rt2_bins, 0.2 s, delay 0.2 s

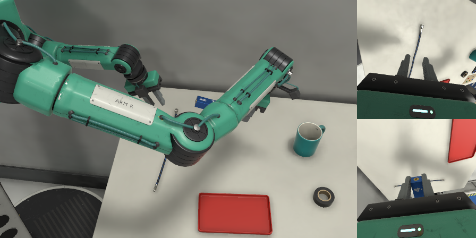R 632 -426 207, -24 16 -96, -68 -73 6, 25. L 490 -153 117, 30 -28 -91, 65 -63 41, 30. Camera -45 -996 1214, 38 52 -77, 79 -61 -1

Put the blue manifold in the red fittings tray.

0 111 98 109 123 119 131 255 127 128 129 128 128 128 185
